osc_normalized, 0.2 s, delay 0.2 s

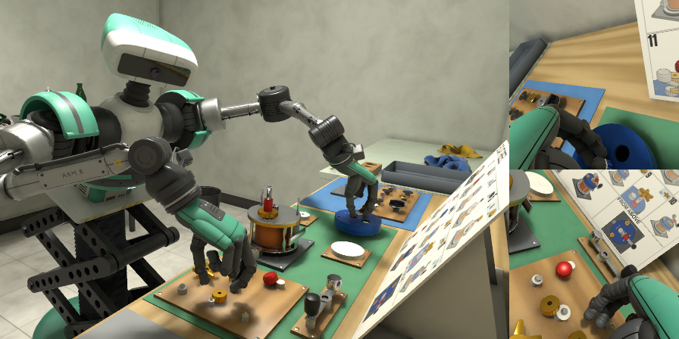R 618 -255 41, 0 0 -100, 90 43 0, 33, tips 15 23 125, 24 71 126, 6 71 126, -10 40 66, -21 39 59. L 706 191 41, 0 0 -100, -62 -79 0, 14, tips 15 -32 124, 24 -61 125, 6 -61 125, -10 -40 59, -21 -40 54. Base. Camera 923 -683 356, -49 83 -25, 85 52 5

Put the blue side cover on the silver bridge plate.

[0.000, 0.000, 0.000, 0.000, 0.000, 0.000, 0.31, 0.000, 0.000, 0.000, 0.000, 0.000, 0.000, 0.000, 0.000, 0.000, 0.000, 0.000, 0.000, 0.000, 0.000, 0.000, 0.001, 0.000, 0.035, 0.000, 0.000, 0.000, 1.00, 0.001, -0.025, -0.019, 0.003, 0.018, -0.008, -0.003, 0.018, -0.012, 0.001, -0.004, -0.009, 0.000, 0.000, 0.000, 0.000, 0.000, 0.000]
